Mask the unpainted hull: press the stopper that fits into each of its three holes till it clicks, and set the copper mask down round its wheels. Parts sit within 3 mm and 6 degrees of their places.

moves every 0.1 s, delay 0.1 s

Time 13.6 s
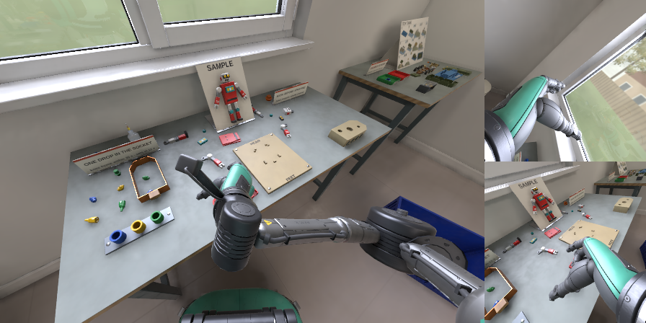C549 R488588311444572541559500581064t515491624i515597625m506544574r490540566l479539560e579585277 L401484302443503582582504557096t515512623i521394624m504394625r487393622l472396602e409474206 E498536

R515527483t500510500i500489500e523502485
R512521487t500511500i500488500
R507512492t500512500i500488500
Rt500511500i500495500
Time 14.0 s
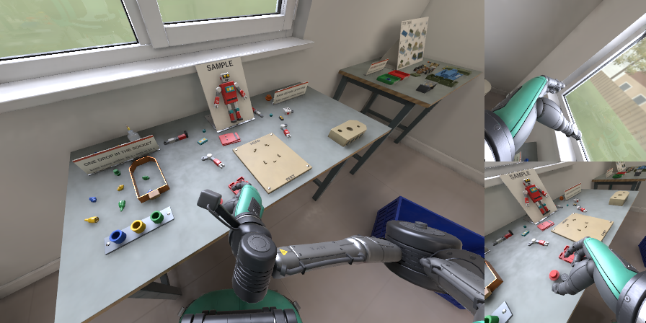C549 R494598304444572541559500581042t515505625i515581626m506544574r490540566l479539560e587586271 L401484302443503582582504557096t515512623i521394624m504394625r487393622l472396602e409474206 E498536

Rt500510500i500495500
Rt500509500
Rt500510498i501484497m500500499r500501499l500500499
Rt500500499i500498500m500499500r500501500l501500500
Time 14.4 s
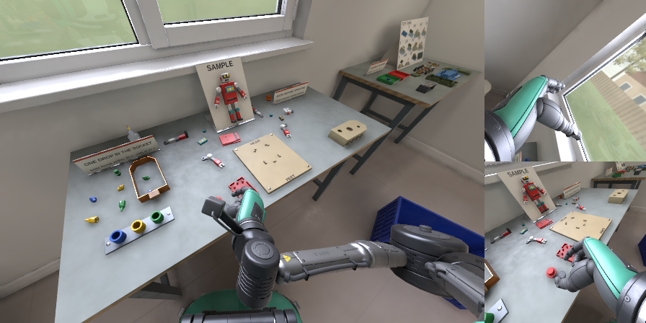C549 R495599304444572541559500581024t515519625i515573626m506544574r490540566l479539560e588586270 L401484302443503582582504557096t515512623i521394624m504394625r487393622l472396602e409474206 E498536

Rt500502500i500498500m500500501
Rt499499501i499506501m500500501r500500501l500500501
hold
hold
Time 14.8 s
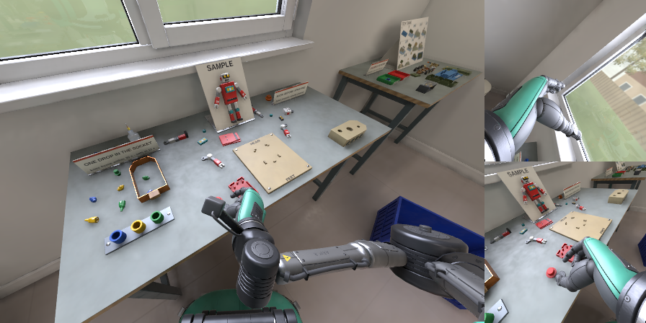C549 R495599304444572541559500581018t515522624i515568625m506543575r490540566l479539560e588586270 L401484302443503582582504557096t515512623i521394624m504394625r487393622l472396602e409474206 E498536

hold
Ri500501500
hold
Rt501500500
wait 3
R494505504
R487510509
R482514512
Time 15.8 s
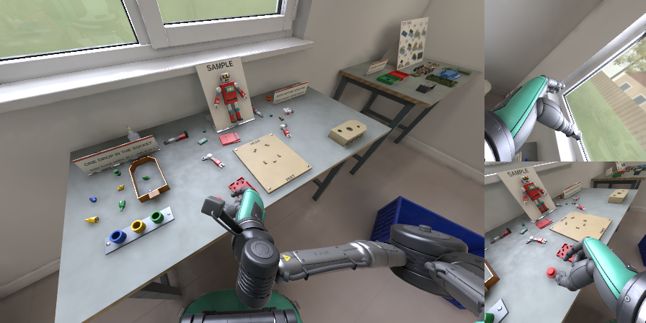C549 R494600304444572541559500581020t515522624i515571625m506543575r490540566l478539560e588586270 L401484302443503582582504557096t515512623i521394624m504394625r487393622l472396602e409474206 E498536

R483515512
R486516510e489503503
R490516507e492502502
R494510504
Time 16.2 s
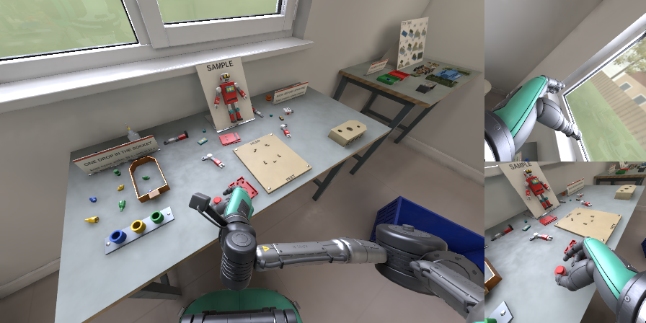C549 R487606309444572541559500581020t515522624i515571625m506543575r490540566l478539560e582588271 L401484302443503582582504557096t515512623i521394624m504394625r487393622l472396602e409474206 E498536

R498504501
hold
hold
hold
hold
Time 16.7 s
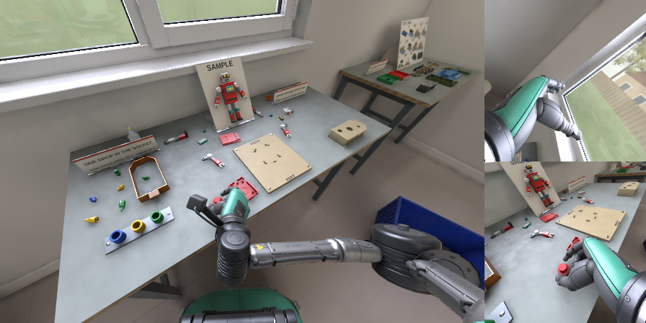C549 R486609309444572541559500581020t515522624i515571625m506543575r490540566l478539560e581589271 L401484302443503582582504557096t515512623i521394624m504394625r487393622l472396602e409474206 E498536

hold
Rt500505500i500495500
Rt500505499i500496499m500500499r500500499l500500499
Rt500502500i500498500r499500500
Rt500501500i500499500
Rt500504499i500495499m500500499r500500499
Rt499500500i499500500m500500501r501500500l501500500
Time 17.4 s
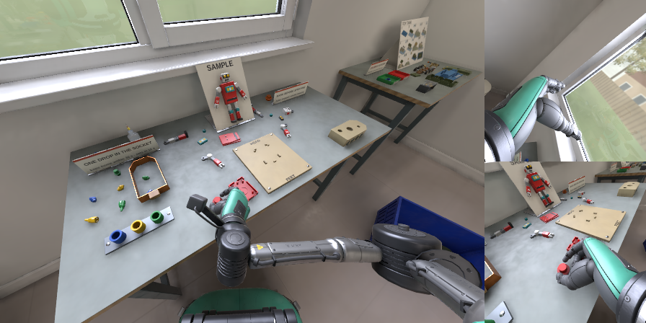C549 R486609310444572541559500581014t515526624i515568625m506543574r490540566l478539559e581589271 L401484302443503582582504557096t515512623i521394624m504394625r487393622l472396602e409474206 E498536

Rt500504499i500497499m500501500
Rt500499501i500501501m500500501r500500501
Rt500503501i500497501
Rt500503501
Rt500505500i500494500
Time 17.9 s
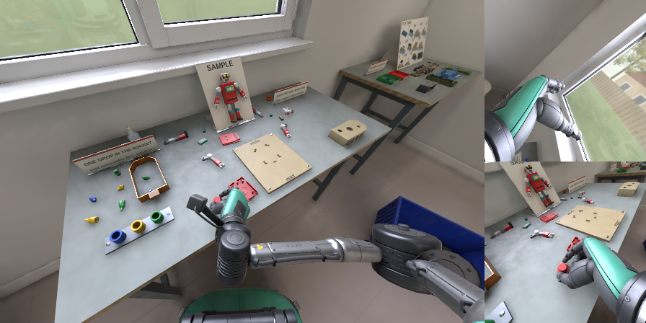C549 R486609310444572541559500581010t515529625i515565626m506543574r490540566l479539559e581589271 L401484302443503582582504557096t515512623i521394624m504394625r487393622l472396602e409474206 E498536

Rt500506500i501493500
Rt500503499i501496499
Rt500507498i501493498m500500499r500500499l500500499
Rt501511496i502489496m500500497r500500497l500500497
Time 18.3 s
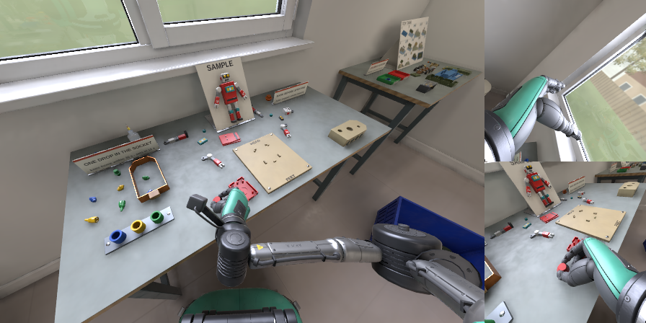C549 R486609310444572541559500581007t515531625i516562626m506543574r490540566l479539559e581589271 L401484302443503582582504557096t515512623i521394624m504394625r487393622l472396602e409474206 E498536

Rt501513496i502488496
R500493500t501513496i502487496m500500497r500500497l501500497
R500480500m500500497r500500497l501501498
R504465504i501488496m500500497r500500497l501501498e498493510
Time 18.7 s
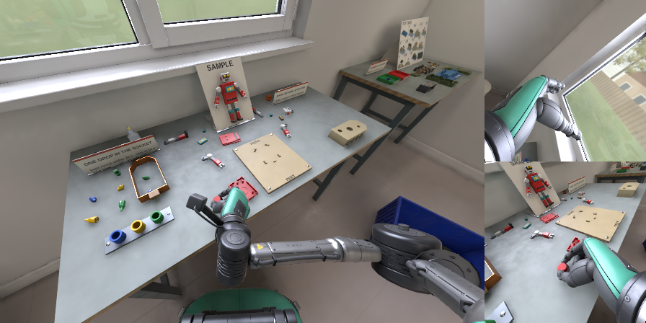C549 R486607310444572541559500581005t515532624i516561626m506543571r490540563l479539556e581589271 L401484302443503582582504557096t515512623i521394624m504394625r487393622l472396602e409474206 E498536

R510456511m500500497r500500497l500500498e502487514
R520457522500502500500e510484513
R529467533500505500500m500500497r500501497l500500498e517484508
R535480540500508500500e522485503
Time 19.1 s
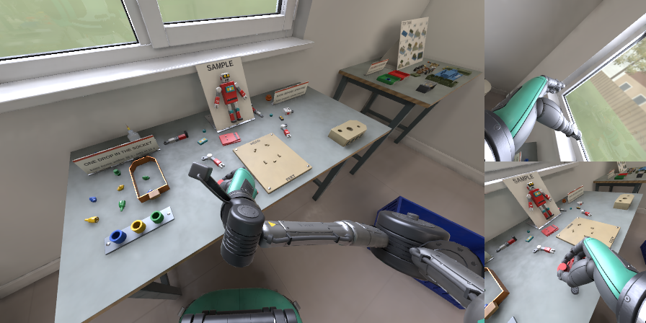C549 R491591315444572542560500580005t515532624i515561626m506544567r490540559l479539554e582585276 L401484302443503582582504557096t515512623i521394624m504394625r487393622l472396602e409474206 E498536

R538491544500509500500m500500497l500501498e523487499
R539496544500510500500m500500497r499501498e522488497
R540499544501511500500e520489497
R540499544501511500500m500501499r499501499l500501499e516489498
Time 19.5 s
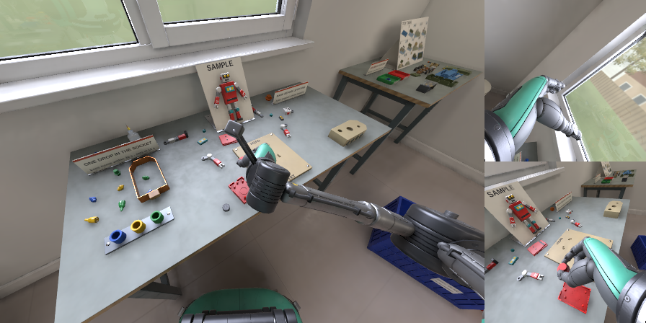C549 R506587333450572548570501572005t515532624i515561626m507544564r490541557l479541551e591579276 L401484302443503582582504557096t515512623i521394624m504394625r487393622l472396602e409474206 E498536

R540501545500511500500e513491499
R540500544500511500500e511491499
R541500543500511500500e509491500
R542499541501511499500e508491501
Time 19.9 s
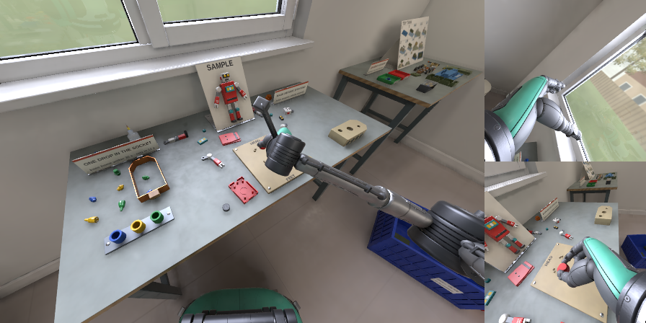C549 R522587351458572555580501561006t515532624i515562626m507545563r490542556l478541551e597575275 L401484302443503582582504557096t515512623i521394624m504394625r487393622l472396602e409474206 E498536

R544500540500511499500e507492501
R545500538500511500500e506492501
R547500536500511500500e506492501
R549499533501511500500e506492501
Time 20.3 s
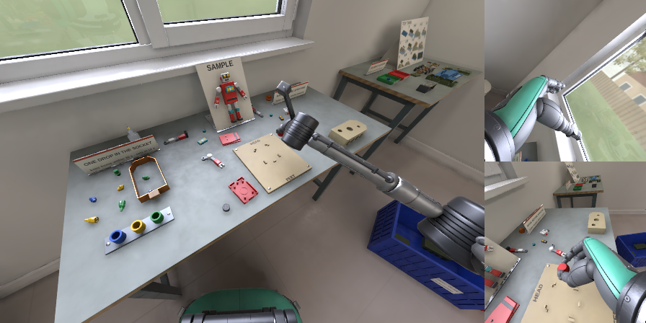C549 R540588368467572561588500548006t515532624i515562626m507545563r490542556l478541551e600572276 L401484302443503582582504557096t515512623i521394624m504394625r487393622l472396602e409474206 E498536

R550499530501511500500e506493500
R552499527500511500500e506492500
R554500524500511500500e506493499
R555499520500511500500e507493498
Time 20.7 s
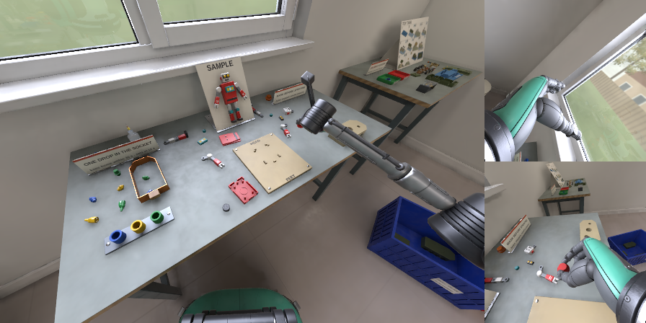C549 R561587380476572565594500534006t515532624i515562626m507545563r490542556l478541551e602569276 L401484302443503582582504557096t515512623i521394624m504394625r487393622l472396602e409474206 E498536

R556500516500511499500e509493497
R558499512500511499500e510492496
R558500509500511500500e510493495
R559499507501510500500e510493494
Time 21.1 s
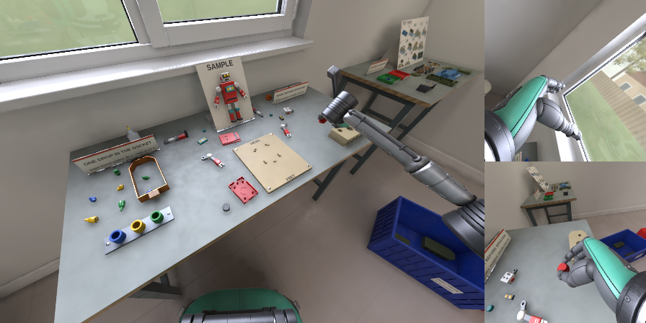C549 R584587386486572568598500520006t515532624i515562626m507545563r490542556l478541551e606565275 L401484302443503582582504557096t515512623i521394624m504394625r487393622l472396602e409474206 E498536

R559502506501508500500e510493493
R558506505500505499500
R554511505
R542518504500501500500
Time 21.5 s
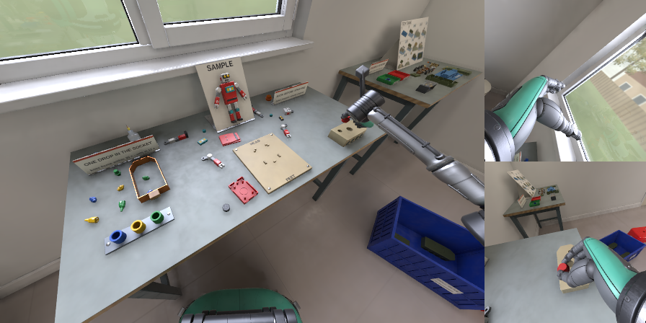C549 R607589390493572569599500511006t515532624i515562626m507545563r490542556l478541551e609563272 L401484302443503582582504557096t515512623i521394624m504394625r487393622l472396602e409474206 E498536

R524522502
R509520500
R501510500
hold
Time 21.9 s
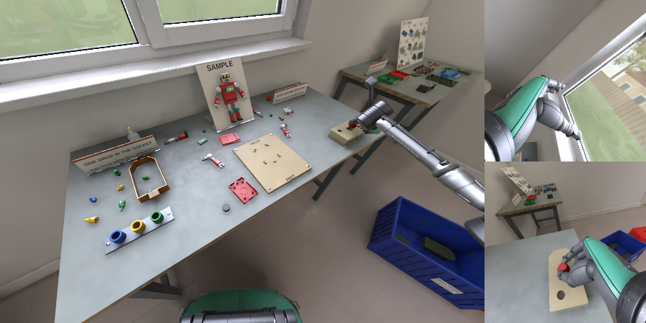C549 R616597390493572569599500510006t515532624i515562626m507545563r490542556l478541551e610564271 L401484302443503582582504557096t515512623i521394624m504394625r487393622l472396602e409474206 E498536

hold
hold
R500500500
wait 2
R499502501
R499504501
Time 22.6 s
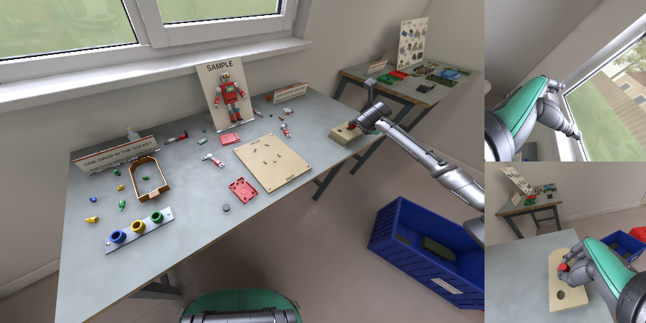C549 R616597391493572569599500510006t515532624i515562626m507545563r490542556l478541551e610564271 L401484302443503582582504557096t515512623i521394624m504394625r487393622l472396602e409474206 E498536

R499506501
R499507500t501509497i501490497r500501500
R499507500t500503499i500497499
R500506500t500499500i500501500r500499500
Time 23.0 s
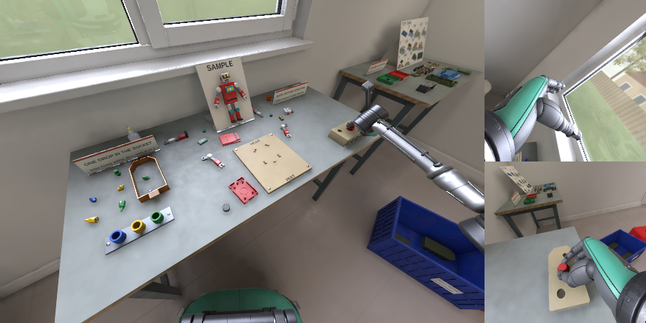C549 R616600391493572569599500510006t515532624i515562626m507545563r490542556l478541551e609565271 L401484302443503582582504557096t515512623i521394624m504394625r487393622l472396602e409474206 E498536

Rt500499500i500501500r500499500
Rt500498500i500502500
Rt500498500i500502500
Rt500495500i500505500m500500502r500500501l500499501
R499496499t500496500m500499505r500498503l500499503
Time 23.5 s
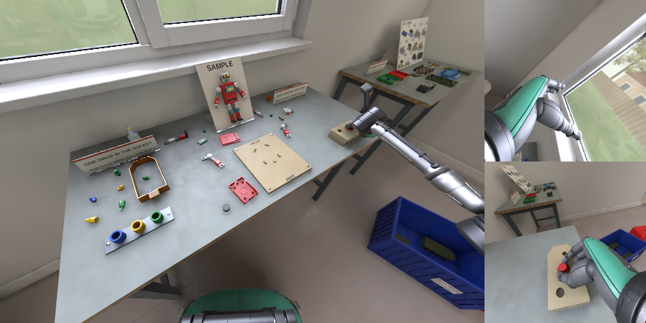C549 R616601391493572569599500510010t515529624i515565626m507545563r490541556l478541551e609566271 L401484302443503582582504557096t515512623i521394624m504394625r487393622l472396602e409474206 E498536

R498491499m500499504r500499506l501498506
R494489499m500498505r500499504l501499505
R490490499m500498504r500500503
R488495498m500499504r500500502l500500502e501497501
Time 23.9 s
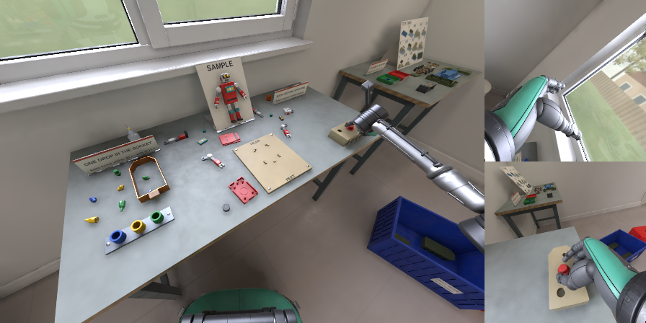C549 R615598391493572569599500510015t515526624i515569626m507543568r490540561l479539556e609565271 L401484302443503582582504557096t515512623i521394624m504394625r487393622l472396602e409474206 E498536

R489499498r500500502
R494503499m500501502r500500502l500500502
R497506500r500500502
R500507500m500501502r500500502
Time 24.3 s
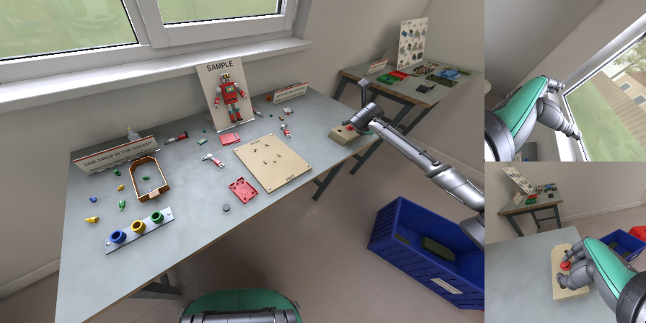C549 R611597390493572569599500510015t515525624i515569626m507542572r490540564l478539558e609565271 L401484302443503582582504557096t515512623i521394624m504394625r487393622l472396602e409474206 E498536

R500510500l501500501
R500514500i499499499
R499517500
Ri498500500
